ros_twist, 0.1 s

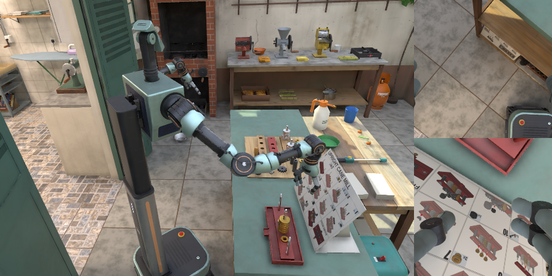R 490 -590 197, 1 1 -100, 1 100 1, 57, tips 0 -38 145, 12 37 146, -12 37 146. L 538 485 314, 44 0 -90, 0 -100 0, 126, tips 0 75 145, 12 -74 147, -12 -74 147. Base. Camera -402 -1181 1100, 45 72 -53, 84 -55 -4

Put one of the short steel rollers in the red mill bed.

right_twist: {linear: {x: 0.013, y: 0.003, z: -0.005}, angular: {x: -0.02, y: 0.03, z: 0.00}}
right_gripper: {position: 0.058}
right_thumb: {thumb_x: 0.000, thumb_y: 0.000, thumb_z: 0.000}
right_index: {index_x: 0.000, index_y: 0.000, index_z: 0.000}
right_middle: {middle_x: 0.000, middle_y: 0.000, middle_z: 0.000}
left_twist: {linear: {x: 0.014, y: 0.003, z: -0.008}, angular: {x: -0.02, y: 0.03, z: 0.00}}
left_gripper: {position: 0.126}
left_thumb: {thumb_x: 0.000, thumb_y: 0.000, thumb_z: 0.000}
left_index: {index_x: 0.000, index_y: 0.000, index_z: 0.000}
left_middle: {middle_x: 0.000, middle_y: 0.000, middle_z: 0.000}
cmd_vel: {linear: {x: 0.229, y: 0.150}, angular: {z: 0.55}}
